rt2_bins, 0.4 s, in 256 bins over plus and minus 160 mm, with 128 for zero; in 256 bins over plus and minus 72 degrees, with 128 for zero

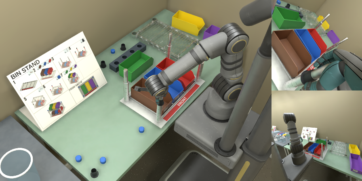R 263 187 175, 0 0 -100, 26 -97 0, 41, tips 12 13 104, 17 66 105, 3 66 105. Base. Camera -201 884 1146, 44 -51 -74, -75 -66 1

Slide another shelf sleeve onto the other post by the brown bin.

0 128 128 164 128 128 129 126 128 128 128 128 128 128 128 128 128 128 128 128
